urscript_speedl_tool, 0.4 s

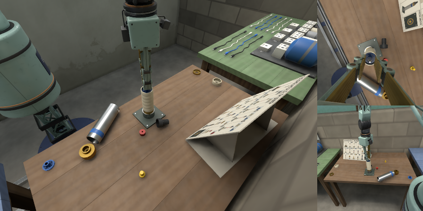R -49 367 461, 0 100 0, 21 0 -98, 29. Camera 584, 0 74 67, 100 0 0

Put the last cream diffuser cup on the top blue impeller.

speedl(in_tool([0.134, -0.047, -0.100, 0.00, 0.00, 0.10]), a=5)
rq_move(156)
